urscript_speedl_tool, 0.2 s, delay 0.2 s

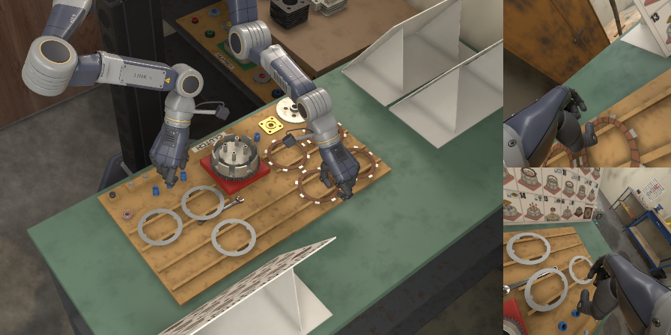R -135 1179 970, 3 100 6, -35 7 -93, 13, tips 17 27 107, 17 67 108, 6 43 75, -10 40 66, -22 40 59. L 253 1258 989, 4 100 -5, -61 6 79, 13, tips 17 -27 106, 17 -67 107, 6 -43 74, -10 -40 66, -22 -39 60. Base. Camera 1303, 3 76 65, 100 -3 0

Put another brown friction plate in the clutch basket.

speedl(in_tool([-0.155, 0.183, 0.051, -0.08, -0.04, -1.04]), a=5) # right
rq_move(221) # right
set_thumb([0.000, 0.000, 0.000]) # right
set_index([0.000, 0.000, 0.000]) # right
set_middle([0.000, 0.000, 0.000]) # right
set_ring([0.000, 0.000, 0.000]) # right
set_little([0.000, 0.000, 0.000]) # right
speedl(in_tool([0.000, 0.000, 0.000, 0.00, 0.00, 0.00]), a=5) # left
rq_move(220) # left
set_thumb([0.000, 0.000, 0.000]) # left
set_index([0.000, 0.000, 0.000]) # left
set_middle([0.000, 0.000, 0.000]) # left
set_ring([0.000, 0.000, 0.000]) # left
set_little([0.000, 0.000, 0.000]) # left
set_base([0.000, 0.000, 0.00])
